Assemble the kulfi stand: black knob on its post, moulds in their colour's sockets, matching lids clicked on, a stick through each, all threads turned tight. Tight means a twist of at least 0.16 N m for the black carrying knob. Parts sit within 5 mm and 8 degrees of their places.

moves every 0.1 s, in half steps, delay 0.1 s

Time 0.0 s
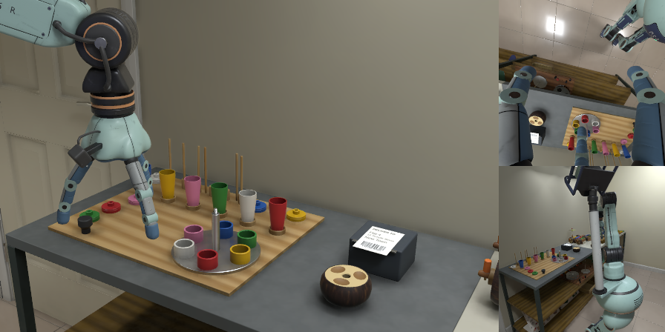C520 R454590452499600499434500575142t500418647i571541647m429541647e369507449

hold
R500492500
R501476502e500478500
R504460502502500499500e502456499
R505456504e502444496
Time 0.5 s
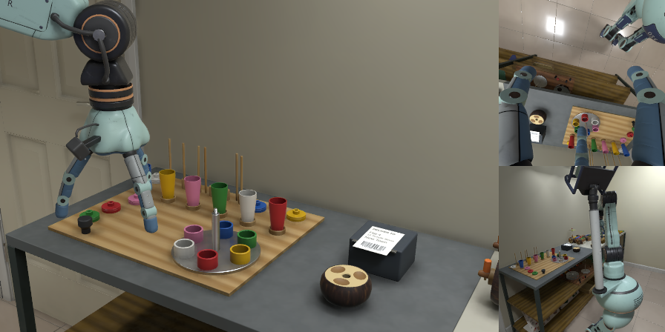C520 R454584452500600500434500575142t500418647i571541647m429541647e369502449

R504468502e503448498
R499480498498500501500e503464498
R495496496
hold
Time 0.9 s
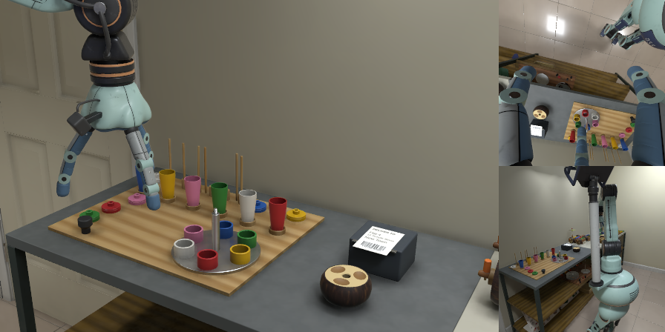C520 R454580452499600500434500575142t500418647i571541647m429541647e370494448

hold
R499496498500500500500
hold
B502500501
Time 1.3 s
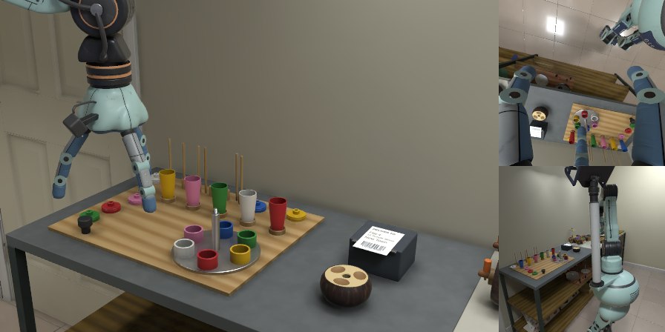C520 R454580452499600499434500575142t500418647i571541647m429541647e369495448

B508501504
B518502509
B530504515
B541506520
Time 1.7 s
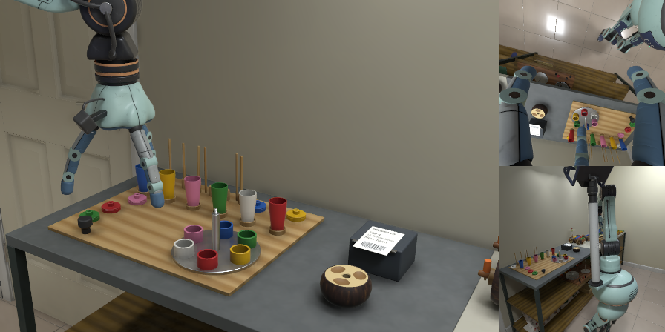C520 R458580459499600500432500573142t500418647i571541647m429541647e374495454

B551507525
B557508529
B561509531
B563509532
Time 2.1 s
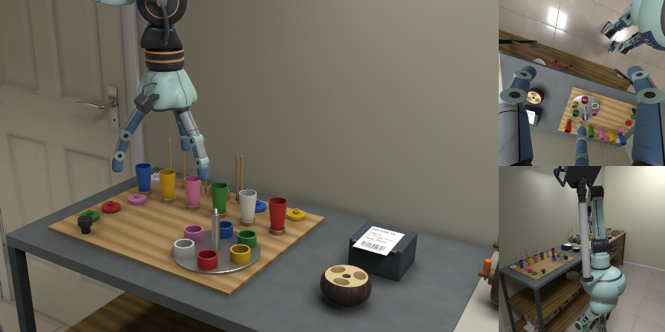C520 R472580487499600499426500567142t500418647i571541647m429541647e389495475

B564509533
B563509532
B558508529
B552507526
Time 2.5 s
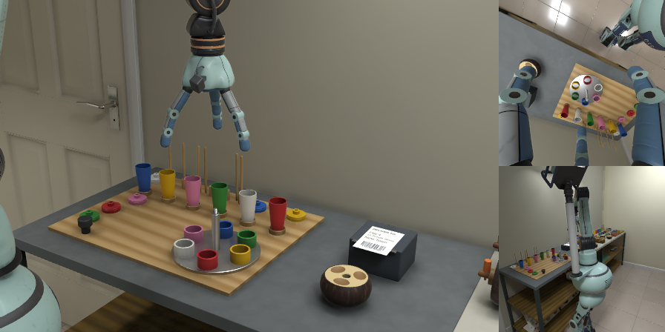C520 R485580521499600499420500560142t500418647i571541647m429541647e403495500

B543506522
B533505517
B523503512
B511501506
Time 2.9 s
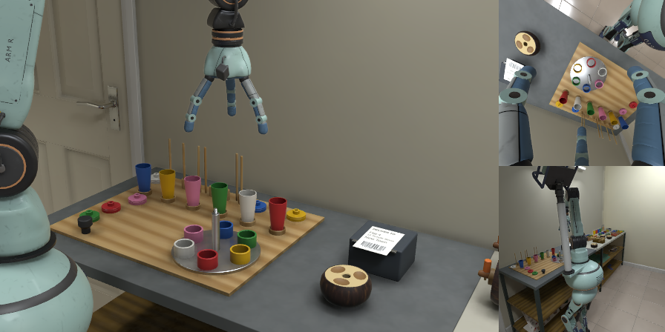C520 R491580540499600499417500556142t500418647i571541647m429541647e410495514

hold
hold
hold
hold
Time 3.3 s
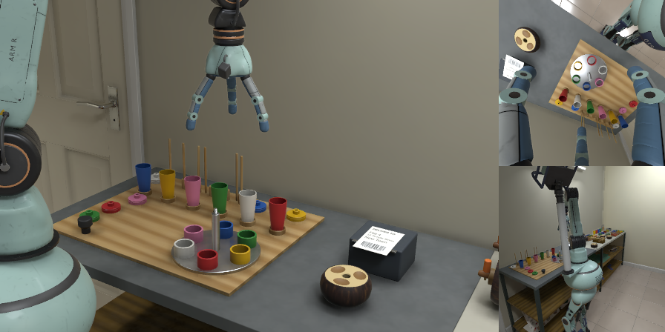C520 R491580540499600499417500555142t500418647i571541647m429541647e411495515

hold
hold
R499500498
hold
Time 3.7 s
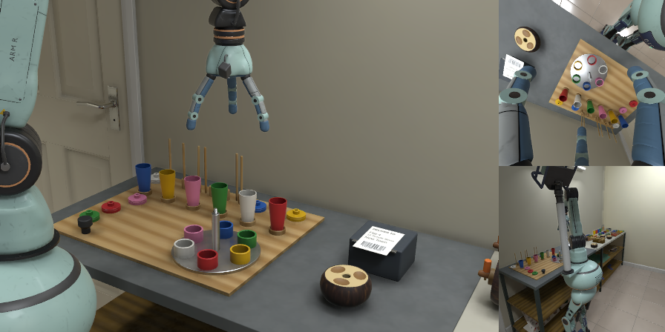C520 R491580540499600499417500555142t500418647i571541647m429541647e411495515

hold
R497502502t500501500i499500500m501500500
R480514510502498499500t500512500i490494500m510494500
R460530519502496499500
R437546528500494500500t500510499i491495499m509495499
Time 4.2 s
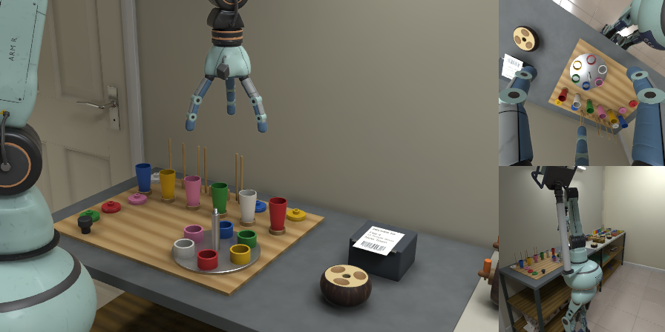C520 R488582542500600500416500554133t500426647i564537647m436537647e408494514

R422556538500492500500t500507499i491495499m509495499
R416560540500490500500t500506500i490495500m510495500
R418560538500490500500t500505500i490494500m510494500
R418562538501492502500t500506500i489494500m511494500
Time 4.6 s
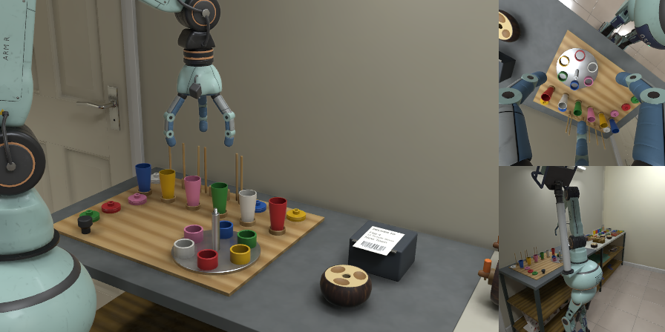C520 R471594550500600499413501549108t500436646i553531647m447531647e401493513

R416562540501492502500t500507500i490494500m510494500
R416560540503490501500t500508500i490494500m510494500
R417560541503490501500t500509500i490494500m510494500
R417560541501492502500t500509500i490494500m510494500
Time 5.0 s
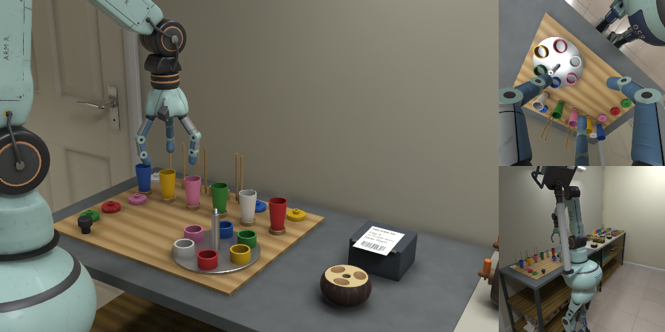C520 R455606558501600499410501543087t500443646i542524647m458524647e399493513

R418560543501492502500t500509500i490494500m510494500
R421560548501490502500t500511500i496497500m504497500
R423560550501490502500t500512500i496497500m504497500
R420562549501492502500t500512500
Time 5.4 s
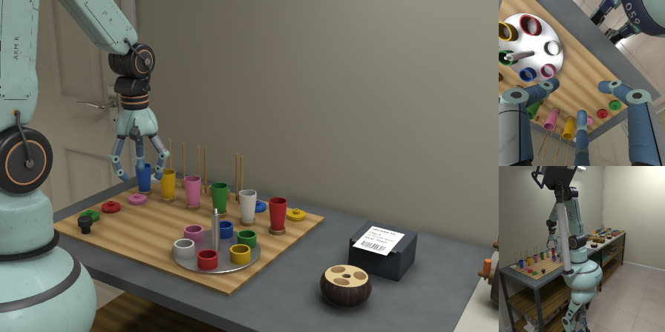C520 R437619567501600499407501537062t500455647i531518647m469518647e402494518

R418560543501492502500t500506499i489494497m511494497
R415560538501492502500t500504500i499500500m501500500
R413562534501490502500t500509498i489494497m511494497
R415564533501490502500t500501500i504502501m496502501
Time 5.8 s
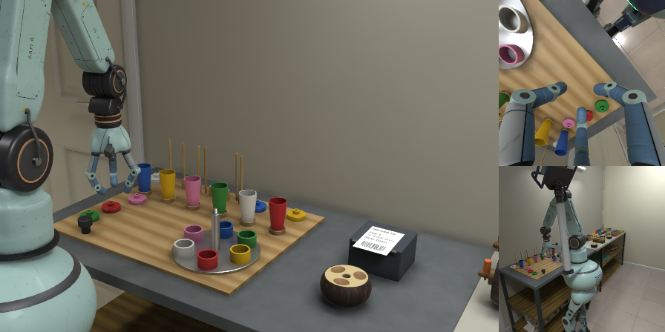C520 R417634578501600499405501530045t500467646i525515646m475515646e404498535

R421562532501492502500
R439552527501494502500t500496501
R459540521501496502500
R480520513
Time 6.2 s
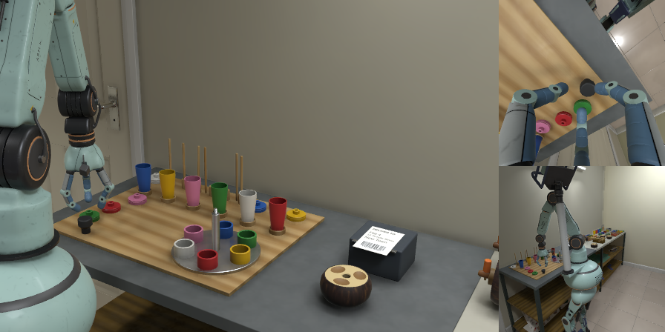C520 R402647584501600499403501524049t500467646i528516646m472516646e400504550

R495506503501498502500
hold
hold
R500516500
